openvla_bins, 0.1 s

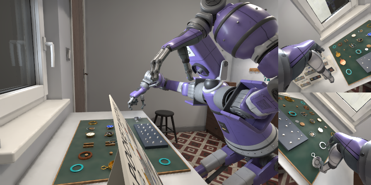R -14 100 993, -3 99 15, -88 5 -48, 39, tips 15 9 115, 15 84 116, 6 43 75, -10 40 66. L 100 -47 482, -3 99 15, 98 -1 21, 96, tips 15 12 123, 21 -106 124, 4 -106 125, -13 -107 122. Base. Camera 1114, 3 -99 -15

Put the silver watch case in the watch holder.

129 136 132 128 125 127 104 128 128 128 128 128 128 128 128 128 128 128 128 128 128 128 128 128 128 255 128 128 128 128 128 128 128 128 128 128 128 128 128 128 128
